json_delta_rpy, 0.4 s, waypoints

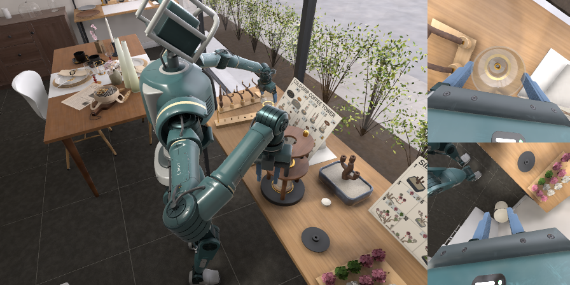R 269 -369 432, 0 0 -100, 93 -37 0, 36. L 536 572 93, 22 13 -97, 48 -88 -1, 105. Base. Camera 97 -899 1053, 4 75 -66, 99 -11 -7

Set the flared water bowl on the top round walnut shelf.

{"right": {"position": {"x": -0.2, "y": -0.2, "z": -0.1}, "rotation": {"roll": 0.0, "pitch": -0.1, "yaw": 0.0}}, "left": {"position": {"x": 0.6, "y": 0.3, "z": 3.8}, "rotation": {"roll": -0.1, "pitch": 0.0, "yaw": 0.0}, "grip": 0.88}, "base": {"forward": 0.0, "left": -0.1, "turn_left": 0.0}}
